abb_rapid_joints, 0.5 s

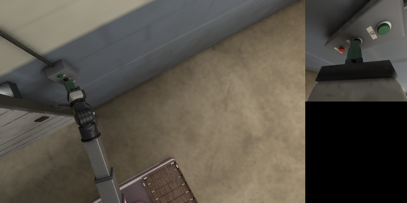R joints -76 112 153 184 25 -35 95, 127 971 1220, -1 98 -18, 47 16 87, 0. Camera 369 610 2248, 6 10 -99, 88 -47 1
MoveAbsJ [-76.4,112.4,153.0,184.2,24.9,-35.3,94.6], vmax, fine, tool0;
g_MoveTo 0.0;

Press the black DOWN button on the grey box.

MoveAbsJ [-76.7,111.9,161.0,192.0,24.8,-34.7,94.6], vmax, fine, tool0;
